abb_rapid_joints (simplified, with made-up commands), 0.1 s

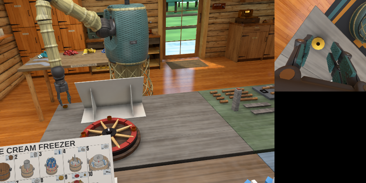R joints 138 41 -28 122 -68 -7 2, 424 -581 53, 0 0 -100, -30 95 0, 47. Torso joints 746. Base. Camera 1771 -343 696, -88 20 -43, 24 97 -5
MoveAbsJ [138.3,41.3,-28.5,122.0,-67.9,-7.0,2.0], v10, fine, tool0;
g_MoveTo 46.8;
Set_torso [745.6];
Set_base [0.0,0.0,0.0];

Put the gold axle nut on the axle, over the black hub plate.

MoveAbsJ [138.2,41.4,-28.4,121.9,-67.9,-7.1,2.0], v30, fine, tool0;
